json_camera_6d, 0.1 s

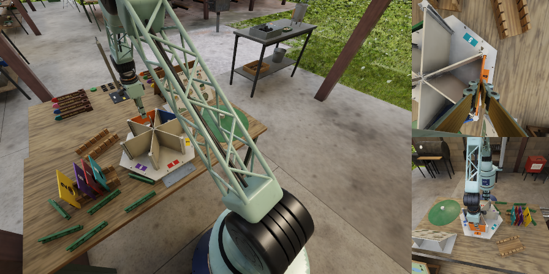R -409 -145 1034, 1 67 74, -60 -59 54, 4. Base. Camera 848, 0 -67 -74
{"arm": {"position": [-0.409, -0.145, 1.034], "rotation": [-0.797, 0.454, -0.398, -0.604, -0.589, 0.537], "gripper": 0.004}, "base": [0.000, 0.000, 0.000]}

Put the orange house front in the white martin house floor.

{"arm": {"position": [-0.408, -0.145, 1.035], "rotation": [-0.797, 0.451, -0.402, -0.604, -0.585, 0.541], "gripper": 0.016}, "base": [0.000, 0.000, 0.000]}
